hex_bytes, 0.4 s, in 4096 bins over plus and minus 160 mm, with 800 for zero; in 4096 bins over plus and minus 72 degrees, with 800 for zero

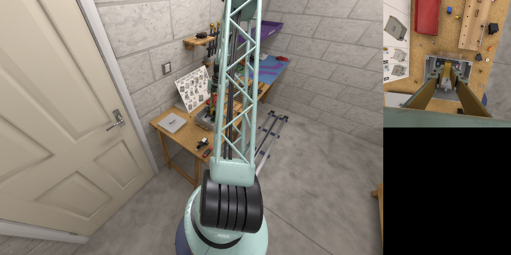R 182 712 899, -1 100 2, 77 2 -63, 21. Base. Head -51 47. Camera 1652, 0 73 68, 100 0 0

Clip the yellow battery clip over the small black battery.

7FF80289B800800800FFF800800800800800
